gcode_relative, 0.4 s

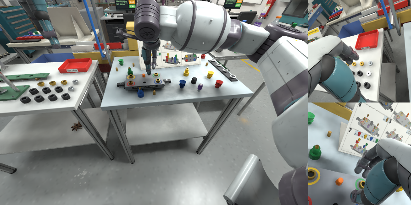R 679 -372 83, 1 -1 -100, 66 -76 1, 40, tips 22 28 153, 34 88 155, 9 88 154. L 768 -44 265, 0 0 -100, -100 0 0, 119, tips 22 14 152, 30 -130 154, 6 -130 154. Base. Camera 241 -50 372, 55 -44 -71, -62 -78 0

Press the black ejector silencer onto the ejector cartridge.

T1 G91 G1 X-50.1 Y-56.4 Z-3.1 A0.3 B0.0 C14.1 S40.5
